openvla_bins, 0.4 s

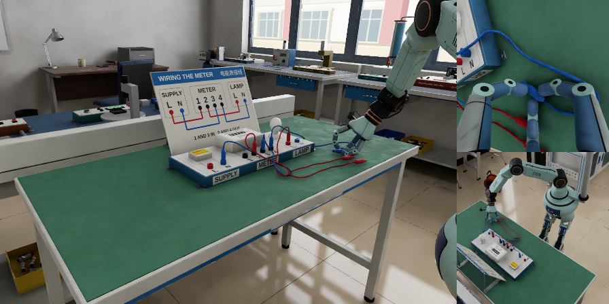R 410 -3 1218, -57 71 41, 79 62 3, 20, tips 0 -18 133, 16 9 133, -16 9 133. Base. Camera 423, 2 -94 -35

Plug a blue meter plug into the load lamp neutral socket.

127 130 128 128 128 128 0 128 127 127 127 128 127 129 128 127 128 128 128
